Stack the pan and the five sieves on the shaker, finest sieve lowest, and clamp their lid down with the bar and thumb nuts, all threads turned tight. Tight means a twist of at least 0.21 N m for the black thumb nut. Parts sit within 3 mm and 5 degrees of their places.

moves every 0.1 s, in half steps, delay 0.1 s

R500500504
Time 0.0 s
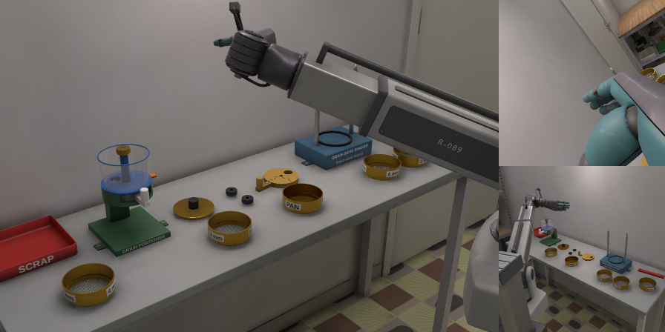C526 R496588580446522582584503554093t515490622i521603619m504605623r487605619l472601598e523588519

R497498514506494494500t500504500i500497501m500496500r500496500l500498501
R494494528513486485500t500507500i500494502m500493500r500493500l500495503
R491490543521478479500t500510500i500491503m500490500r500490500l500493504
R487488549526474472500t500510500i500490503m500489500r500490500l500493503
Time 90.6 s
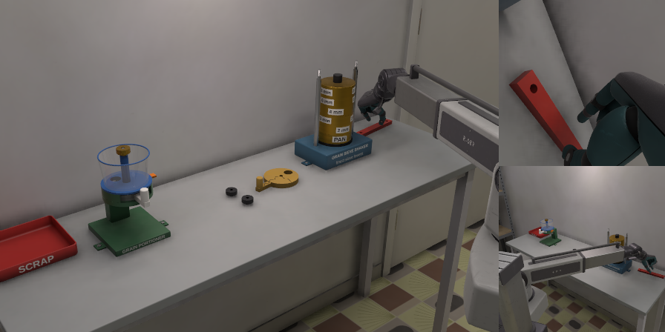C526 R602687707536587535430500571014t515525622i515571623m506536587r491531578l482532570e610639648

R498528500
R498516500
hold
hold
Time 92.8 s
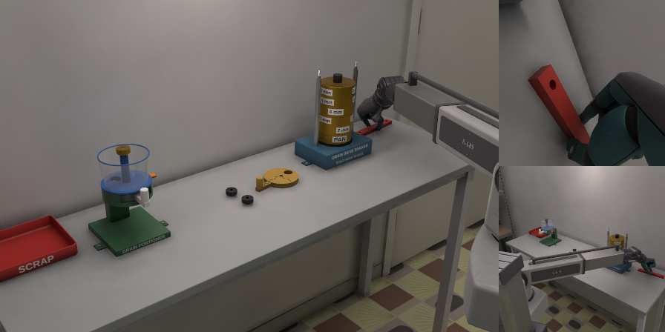C526 R601692707536587534431500572003t514532621i516567623m506533576r492529569l484530559e609644648

Rt501507498
Rl501500503
Rl501500503
Rt502507498
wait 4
R500486500
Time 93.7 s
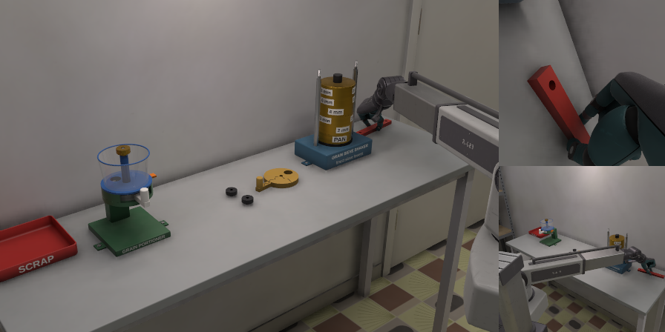C526 R601692707536587534431500572002t514532621i515567622m506532576r492529571l484530562e609644648

R500470500
R498462500
R498466500
R498480500
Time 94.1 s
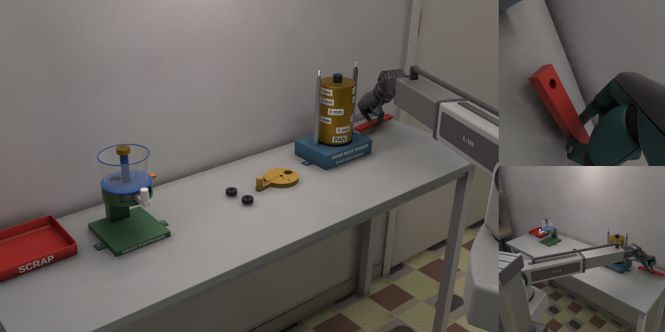C526 R602686707536587534431500572003t515532621i515567622m506532576r492529571l484530562e609640648

hold
hold
hold
R496470494
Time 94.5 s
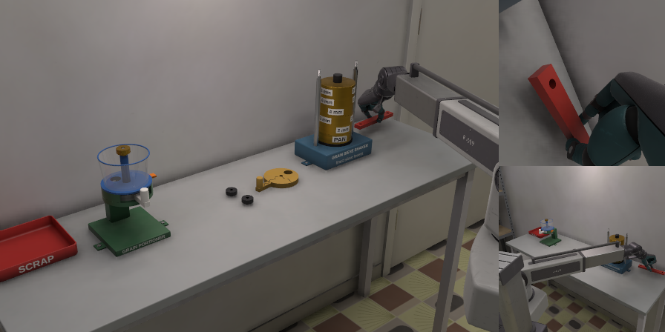C526 R602685707536587534431500572003t515532621i515567622m506532576r492529571l484530562e609638648

R489438489
R483418479
R476408473
R472402470498500502500
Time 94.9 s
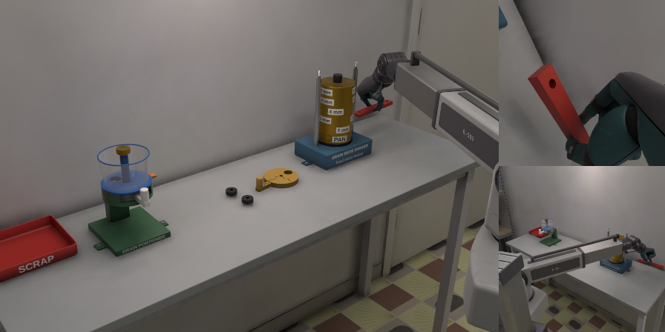C526 R599671704536587534430500572003t515532621i515566622m506532576r492529571l484530562e608628645

R470402470498502502500
R466404472
R462406472500502500500
R458408471500504498500
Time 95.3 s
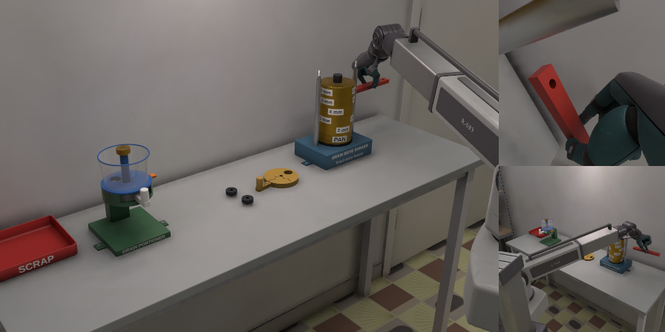C526 R592650697535587534431500572003t515532621i515566622m506532576r492529571l484530562e603610640

R454412469500504498500
R450416465500504498500
R447420459500504498500
R445426449502504498500
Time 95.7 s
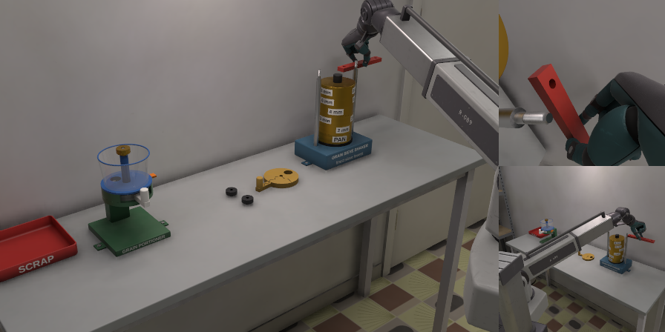C526 R582631690537587532433501574003t515532621i515566622m506532576r492529571l484530562e593593634

R444434441502504496500
R444448431502504496500
R445462421
R453484413500502498500
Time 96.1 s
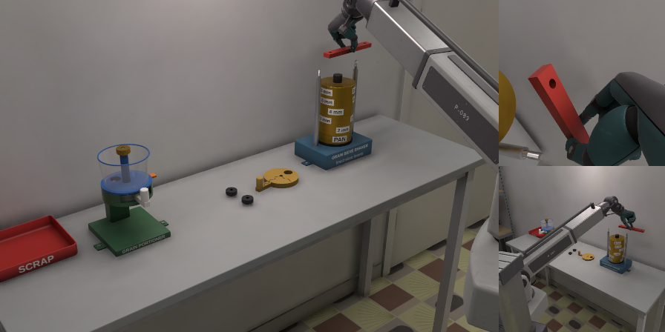C526 R570618676540586533435501576003t515532621i515566622m506532576r492529571l484530562e581581622

R461502414500504500500
R472520434498504500500
R483528457
R493520480
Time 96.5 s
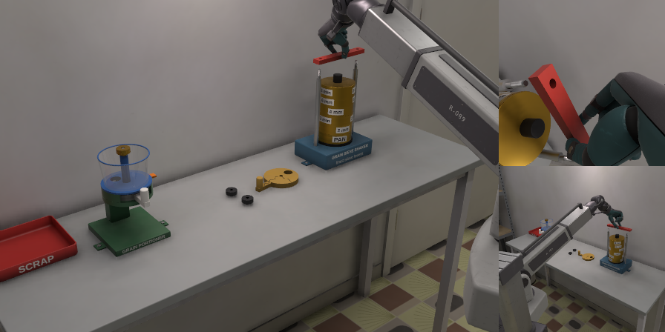C526 R563619660541585532437502578003t515532621i515566622m506532576r492529571l484530562e574582606

hold
hold
hold
hold
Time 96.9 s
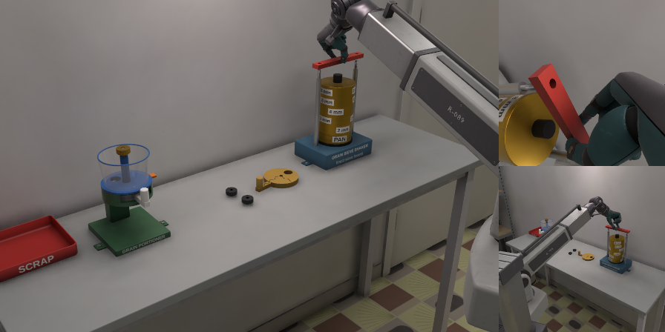C526 R562621658541586531437502578003t515532621i515566622m506532576r492529571l484530562e573584603

R500500502
R500502502
hold
hold
